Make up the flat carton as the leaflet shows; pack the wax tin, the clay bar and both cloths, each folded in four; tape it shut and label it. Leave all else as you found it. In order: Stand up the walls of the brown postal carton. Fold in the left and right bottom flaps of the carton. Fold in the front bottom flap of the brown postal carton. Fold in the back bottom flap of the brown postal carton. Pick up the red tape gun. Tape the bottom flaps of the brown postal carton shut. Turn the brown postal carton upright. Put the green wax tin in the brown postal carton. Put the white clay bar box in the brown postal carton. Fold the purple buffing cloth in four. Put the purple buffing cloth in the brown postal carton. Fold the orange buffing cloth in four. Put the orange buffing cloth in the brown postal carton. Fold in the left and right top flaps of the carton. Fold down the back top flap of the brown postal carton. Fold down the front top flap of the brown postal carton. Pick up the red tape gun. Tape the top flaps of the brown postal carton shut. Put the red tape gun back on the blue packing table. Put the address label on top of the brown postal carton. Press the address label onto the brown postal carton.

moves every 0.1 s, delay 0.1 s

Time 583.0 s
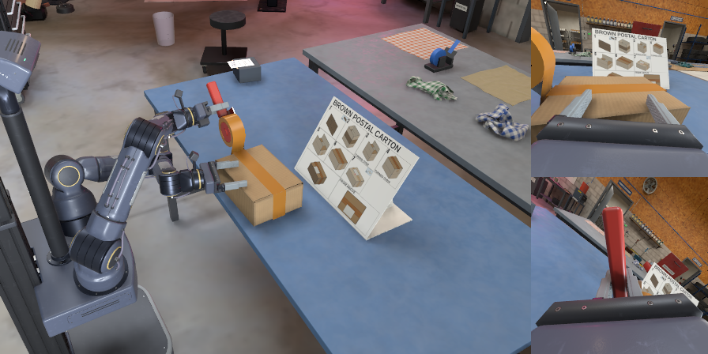C538 R471718633585500553538430439022e422686530 L487744567596505529529500404100e407771618

R501496495501500500500
R501496496501500500500
R502496496
R502496496500500500500
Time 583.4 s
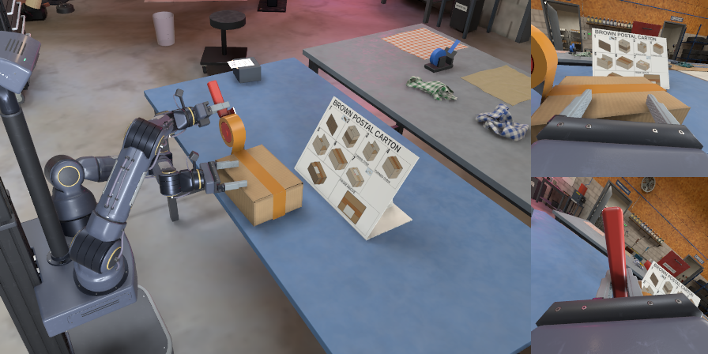C538 R472717631585500553539433437022e422685529 L487744567596505529529500404100e407771618

R502496496501500500500
R502496495501500500500
R502496495501500501500
R502496496501500501500
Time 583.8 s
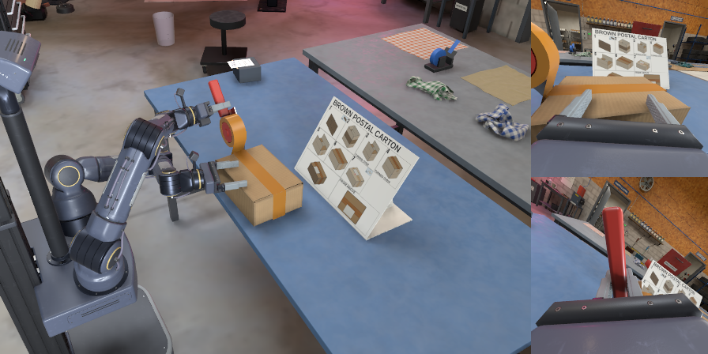C538 R473715630585500553540436435022e423684527 L487744567596505529529500404100e407771618

R502496496
R501496496501500500500
R502495495501500500500
R502496495501500500500
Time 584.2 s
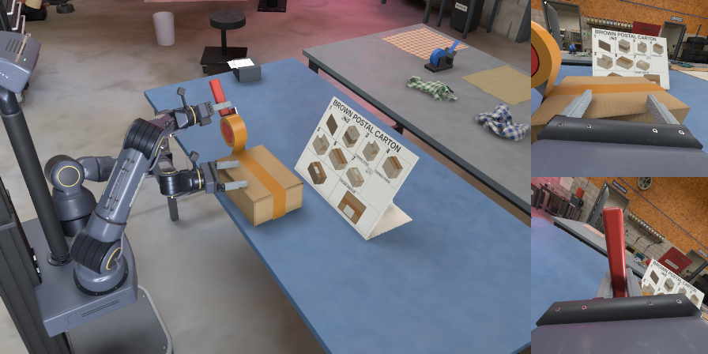C538 R473714629585500553542439433022e423684526 L487744567596505529529500404100e407771618

R502495496501500500500
R502496496500500500500
R502495496500500500500
R502496495500500500500
